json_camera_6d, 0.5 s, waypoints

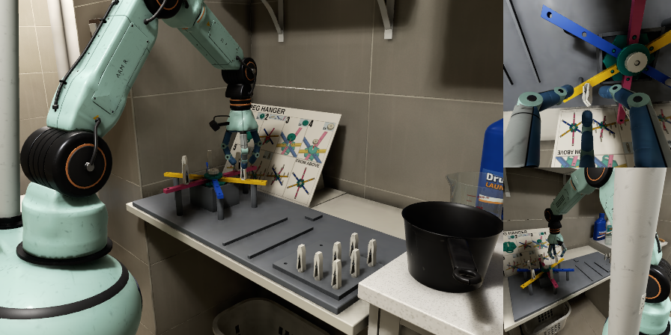R -25 -19 1220, 3 96 27, -13 -27 96, 45, tips 0 -32 146, 25 15 146, -27 16 146. Base. Camera 479, -2 -96 -28
{"arm": {"position": [-0.025, -0.019, 1.220], "rotation": [-0.992, 0.066, -0.112, -0.126, -0.267, 0.955], "gripper": 0.045, "thumb": [0.000, -0.032, 0.146], "index": [0.025, 0.015, 0.146], "middle": [-0.027, 0.016, 0.146]}, "base": [0.000, 0.000, 0.000]}

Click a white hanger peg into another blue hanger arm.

{"arm": {"position": [-0.005, -0.028, 1.152], "rotation": [-0.998, 0.047, -0.041, -0.053, -0.273, 0.961], "gripper": 0.052, "thumb": [0.000, -0.034, 0.146], "index": [0.029, 0.017, 0.147], "middle": [-0.031, 0.018, 0.146]}, "base": [0.000, 0.000, 0.000]}
